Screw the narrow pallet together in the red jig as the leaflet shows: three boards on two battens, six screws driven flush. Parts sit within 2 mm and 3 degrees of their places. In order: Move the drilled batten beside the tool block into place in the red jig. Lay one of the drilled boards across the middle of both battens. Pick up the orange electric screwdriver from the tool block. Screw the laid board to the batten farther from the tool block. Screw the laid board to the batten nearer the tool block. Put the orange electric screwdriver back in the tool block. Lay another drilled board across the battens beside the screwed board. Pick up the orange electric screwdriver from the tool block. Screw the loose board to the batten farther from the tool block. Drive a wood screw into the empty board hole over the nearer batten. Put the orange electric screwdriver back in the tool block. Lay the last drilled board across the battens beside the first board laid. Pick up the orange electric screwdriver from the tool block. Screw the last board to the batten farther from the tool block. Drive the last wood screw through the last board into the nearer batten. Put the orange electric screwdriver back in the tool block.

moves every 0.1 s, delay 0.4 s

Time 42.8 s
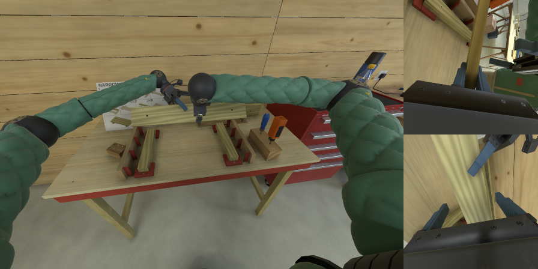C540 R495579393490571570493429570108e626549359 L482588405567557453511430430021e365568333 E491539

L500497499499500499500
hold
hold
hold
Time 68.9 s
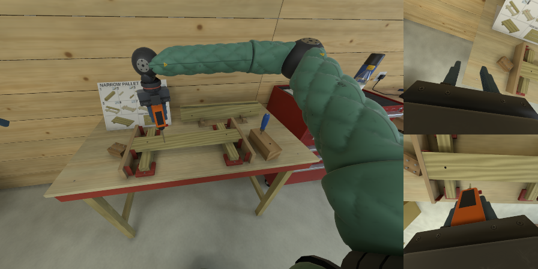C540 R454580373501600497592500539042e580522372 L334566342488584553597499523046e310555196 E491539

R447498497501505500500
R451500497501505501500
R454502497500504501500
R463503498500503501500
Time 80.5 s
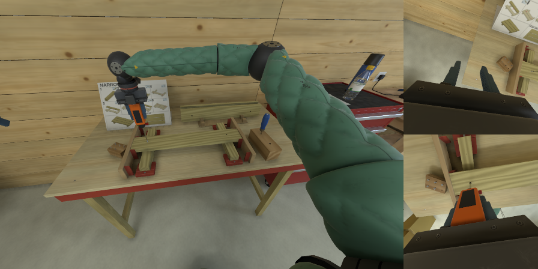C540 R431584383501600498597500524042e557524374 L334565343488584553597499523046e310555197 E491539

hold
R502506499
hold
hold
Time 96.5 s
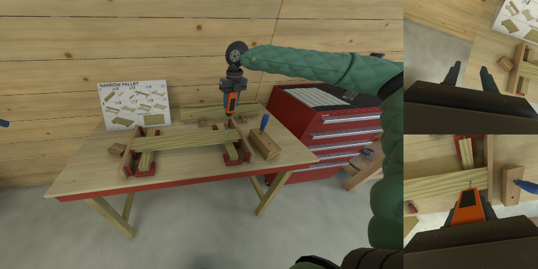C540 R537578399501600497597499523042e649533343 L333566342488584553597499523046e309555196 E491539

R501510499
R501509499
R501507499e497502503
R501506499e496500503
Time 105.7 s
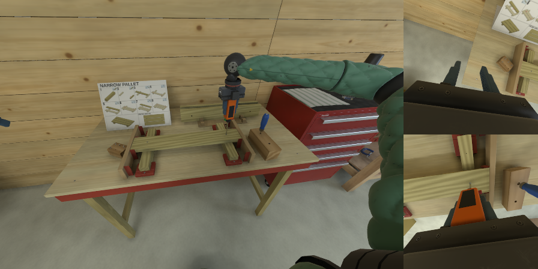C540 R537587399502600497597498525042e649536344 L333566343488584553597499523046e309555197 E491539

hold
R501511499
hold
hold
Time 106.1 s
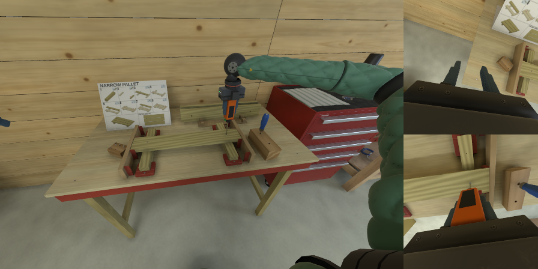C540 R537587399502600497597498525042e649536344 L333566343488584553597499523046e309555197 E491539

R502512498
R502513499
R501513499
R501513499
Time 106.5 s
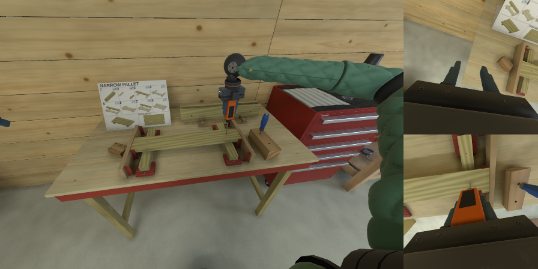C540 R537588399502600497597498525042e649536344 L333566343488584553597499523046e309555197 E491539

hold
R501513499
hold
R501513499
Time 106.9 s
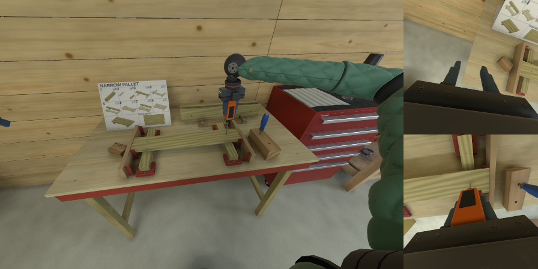C540 R537588399502600497597498525042e649536345 L333566343488584553597499523046e309555198 E491539

hold
R502514499
hold
hold
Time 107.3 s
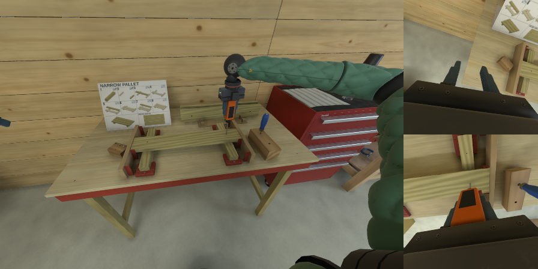C540 R537588399503600497597498526042e649536345 L333566343488584553597499523046e309555198 E491539

hold
R501514499
hold
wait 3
R501506499 L521499512500506500500
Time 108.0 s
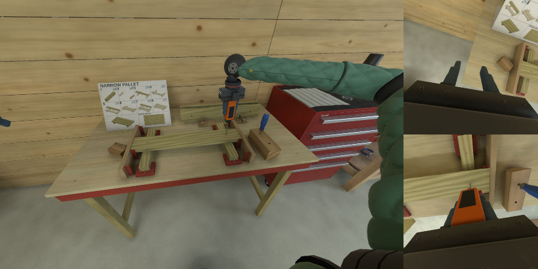C540 R537588399502600497597499525042e649536345 L333566343488584553597499523046e309555198 E491539

R502496499 L541500525500511500500
R503485499 L551501532500514500500
R507474496 L550501529501514500497
R521475489e513491487 L549500526501514500500
R536482483 L548500525501514500500
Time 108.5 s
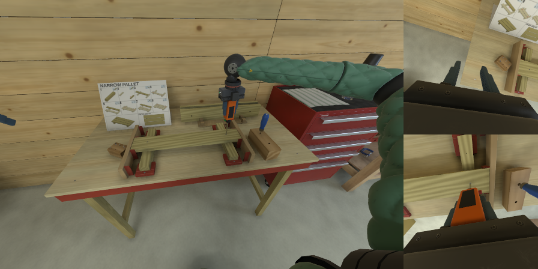C540 R537588399502600497597499524042e649536345 L339566347491584554598499517046e309555200 E491539

R545490481 L549500528501514500500
R547493482 L550501530501514500500
R547493483 L550503531500514500500e503494553
R546493484 L547503530500513499500e505493551
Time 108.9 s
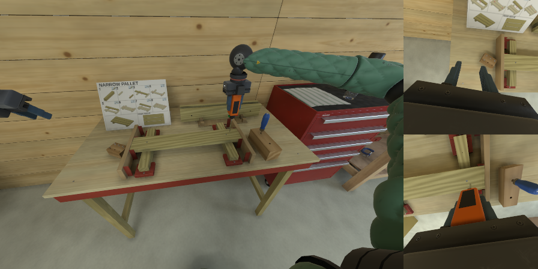C540 R543580396502600497597499523042e652534339 L360567359502584555600499497043e307552215 E491539

R547492482 L548501529501514499500e508493553
R546493481 L548501528501514500497
R543495482 L548501527501514500500
R540498484 L548502528500514500500
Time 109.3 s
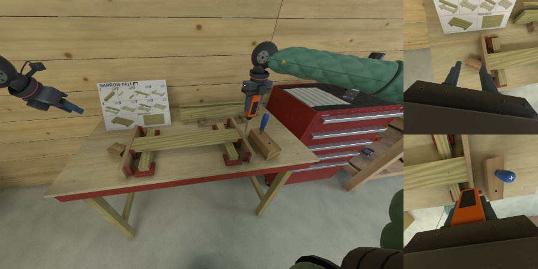C540 R562577389501600497597500523042e666536325 L380568372513583553597500477043e306550235 E491539

R532501487 L548502529500514500500
R524503490 L546502529501513500500e519498553
R516503493500500500500e506502488 L547502528501514499500e521498552
R509503495 L546501527501514499500e524500552
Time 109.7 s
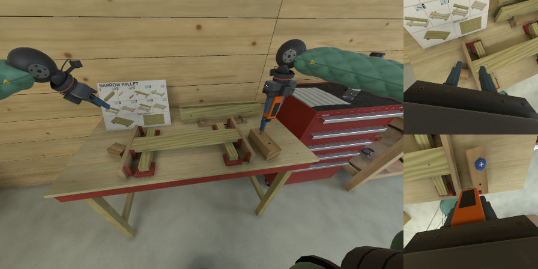C540 R581576381501600497597500523042e678541308 L400569384525583550590499457040e310548257 E491539

R503500497500500500500 L545502527501513500500e525501550
L545502527501513500500
L539500523501512500500
L533500519501510499497
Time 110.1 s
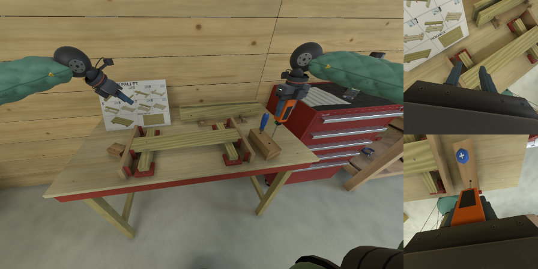C540 R590578377501600497597500523042e683544297 L421570397534583544579499439040e317547278 E491539

R499497498 L524500513501507499497
L517499508500505500500
L508499504
hold
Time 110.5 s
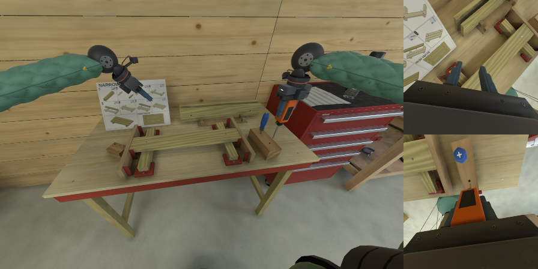C540 R591578377501600496597500523042e684544296 L439571408542583537567500426040e327546297 E491539

hold
hold
hold
hold
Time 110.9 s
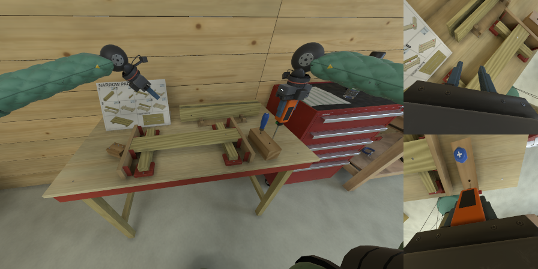C540 R591578377501600496597500523042e684544296 L445571412544583535562500422037e333547305 E491539

hold
hold
R498497499 L497499499
R497497499 L496499498
L497499498
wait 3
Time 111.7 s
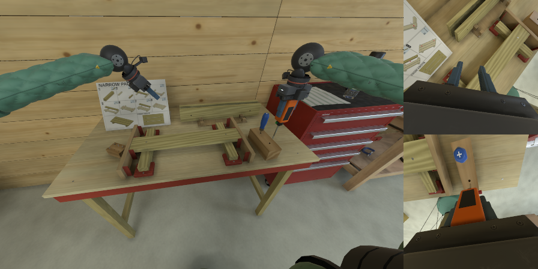C540 R591578377501600496597500523042e684544296 L445571412544583535562500422037e332547304 E491539

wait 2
R498509500
R498520501
R499521501
R499514500
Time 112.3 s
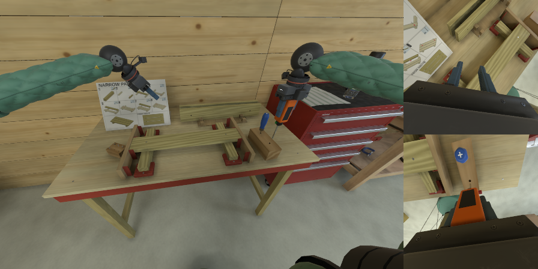C540 R590578377501600496597500523042e683544296 L444571412544583535562500422037e332547304 E491539

R499516498
R499521498
R499526498
R499527499e498504505
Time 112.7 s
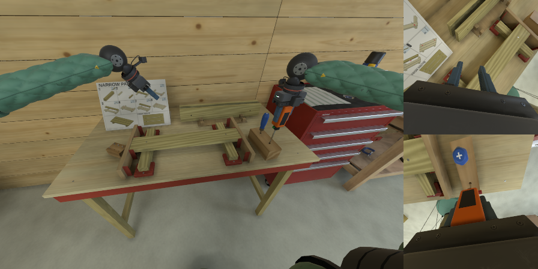C540 R590586378501600496597500523042e684545296 L444571412544583535562500422037e332547304 E491539

R499520499e498502505
R500512499e498499504
R500504498e498501505
Re497501506
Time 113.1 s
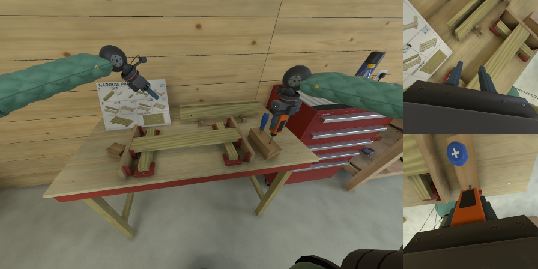C540 R590596378501600496597500523042e684548296 L444571412544583535562500422037e332547304 E491539

hold
R499498499
hold
R499498499500500500524
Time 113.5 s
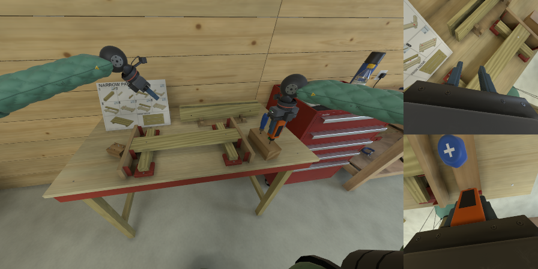C540 R590603378501600496597500523042e684550295 L444572412544583535562500422037e332548304 E491539

hold
hold
hold
hold
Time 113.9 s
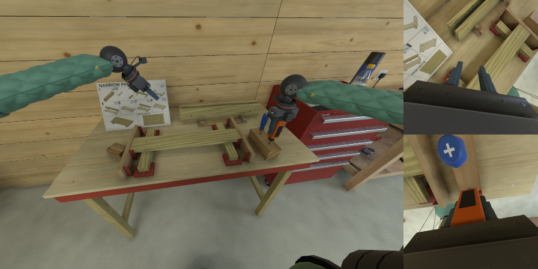C540 R590602378501600496597500523042e684549296 L444572412544583535562500422037e332547304 E491539

hold
R499478499 L516504510501503499500
R499458499 L534510520501507499500
R500451499 L542513525500508499500
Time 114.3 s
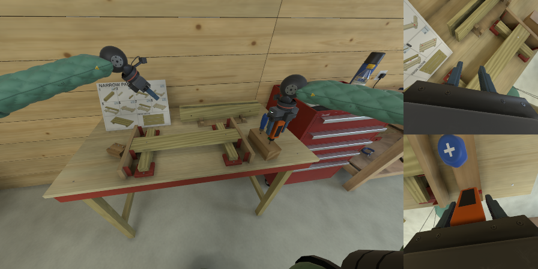C540 R590602378501600496597500523066e684549296 L444572412544583535562500422037e332547304 E491539

R500452500500499500506 L541512525500507499500e535506538
R502457505501497499500e494488511 L540512524501507499500
R504464512503494498517e493485512 L541511523501508499500
R508473522505490496500e492489515 L541512523501508499500
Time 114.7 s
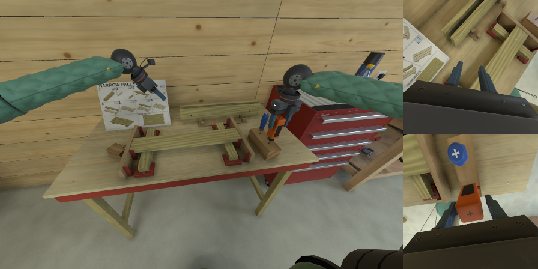C540 R590591378501600497597500523066e684548296 L454575418547582532557500418037e337549311 E491539

R511482530507487495513e492496516 L540513524501507499500
R512486535508486495500e492495515 L540512525501507499500
R512487534508486496508 L541512524501507500500
R510487529507487496500 L541512523501507500500
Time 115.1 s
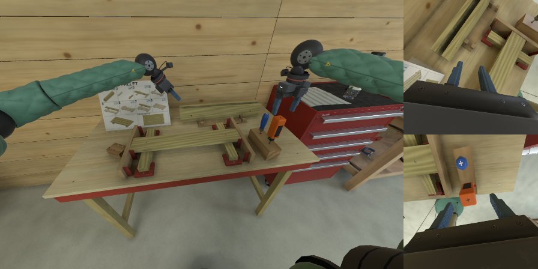C540 R592575382502600500596498529084e683543298 L472581428551582527547499412037e351551325 E491539

R508489522506490496505 L539510523501507499500
R506491516505493497500 L539511523501507499500
R504493512504495498500 L540511523501507499500
R501495506502497499500 L540511523501507499500
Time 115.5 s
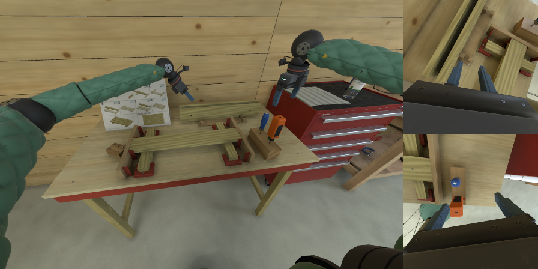C540 R597569396508599511587488547105e680541301 L489587439554581521537499407037e368555337 E491539

R499497501 L539512524501507499500
L536515521501506499500
L532517518501506499500
L524515514501504499500
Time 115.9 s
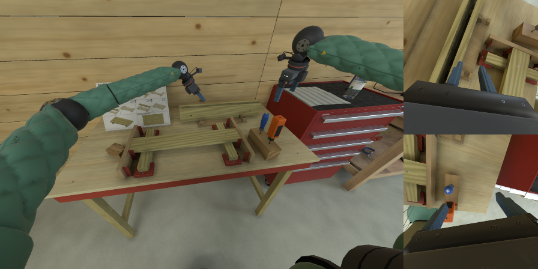C540 R600567403510598518581482555110e679540303 L507593450557581515527499404037e387559347 E491539

L518513511501503500500
L510512506501502500500
L505509502
L501504500
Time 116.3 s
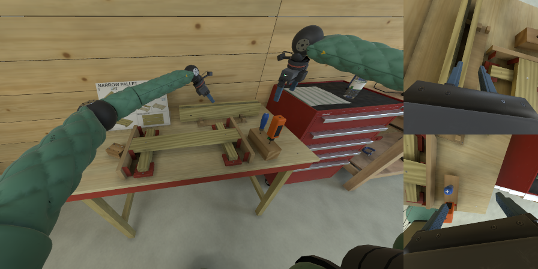C540 R599567403510598518581481555110e678540303 L521600459559580510517499401037e407564353 E491539

L500499499
hold
hold
hold
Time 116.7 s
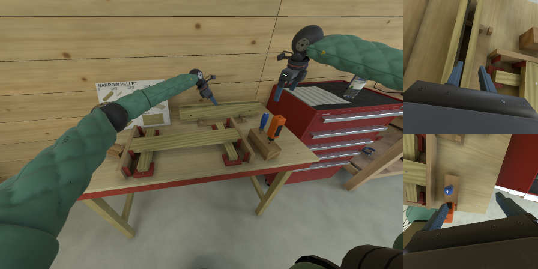C540 R599567403510598518581481555110e678540303 L526605461560580509515500401037e416567355 E491539

hold
L499497499
hold
hold
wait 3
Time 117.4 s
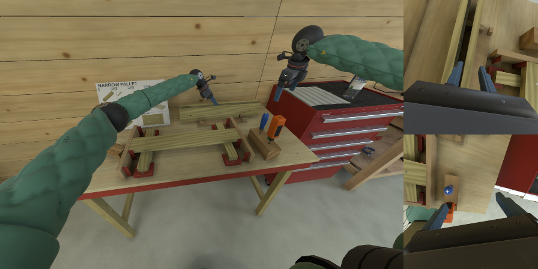C540 R599567403510598518581481555110e678540303 L526605462560580509515500401037e416567355 E491539

hold
L503510501
L506522503
L508526502
L506523500
L506520499
L504518499
L502511499
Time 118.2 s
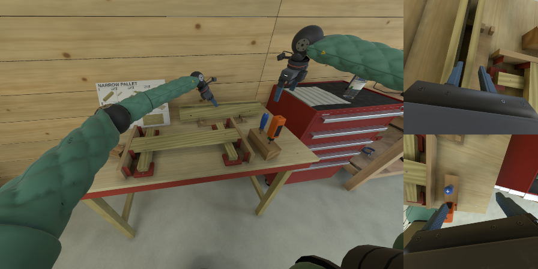C540 R599567403510598518581481555110e678540304 L528610463560580509515500401037e419569355 E491539

hold
hold
L499498498500501500463
hold
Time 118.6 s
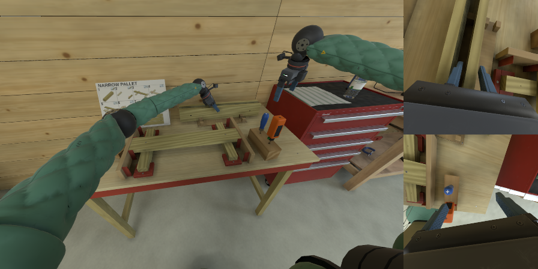C540 R599567403510598518581481555110e678540303 L531620463560580509515500401037e422574355 E491539

hold
hold
hold
hold
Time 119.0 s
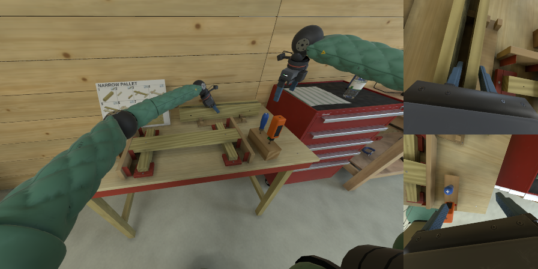C540 R599567403510598518581481555110e678540303 L531621463560580508514500401036e423575355 E491539

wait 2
R478500496503494498500 L499477499
R457502494506488496500 L499456498
R446503492508486495500e485492524 L498443497
R448502491508486496500 L494448493499500499500
R448502491507486496500 L486460483495500498500
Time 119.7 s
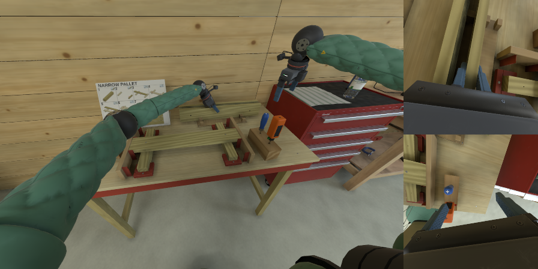C540 R599567403510598518581481555110e678540303 L531621463560580508514500401021e423575355 E491539

R447505492507485496500 L477473472491500497500
R447504493507486496500e480496528 L469487466487500497500
R447504493507486496500e477494529 L467490462485500497500
R449503493507486496500e475493529 L466491459485500497500
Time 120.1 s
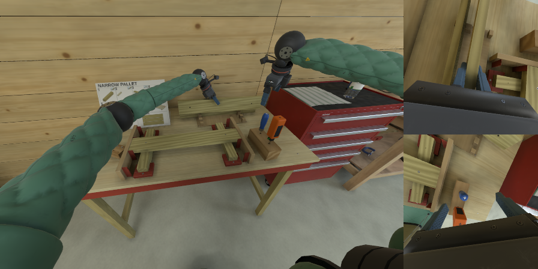C540 R580569401512595530568471567110e674537311 L530604462559580508514499401021e421565356 E491539

R450503492507486496500 L466491459485500496500
R448503491508486496500 L466491458484500496500
R448503492508486496500 L466491459484500497500
R447503492507486496500e465495532 L465490459485500497500
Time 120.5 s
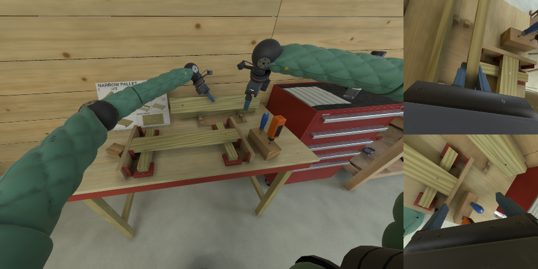C540 R557571398510590542551459576110e665534323 L519596449561579494514482403021e406565353 E491539

R447503492507486496500e465492530 L465491460485500496500
R447503492508486496500 L465491460484500496500
R448503492508486496500 L467491461484500497500e474510485
R449504492507486496500 L471491465486500497500
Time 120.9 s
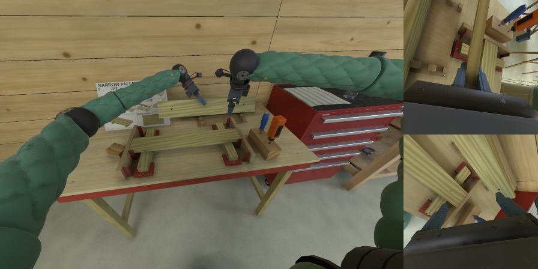C540 R536573396506584553531448579110e654531335 L505593432564574477514460409021e389569347 E491539

R451504493507487496500 L475492470489500498500
R457506497506489497500e465501522 L482494478492501498500
R463509501505490497500e468503519 L487495484494501498500
R472509504504492498500e476505514 L493496491496500498500
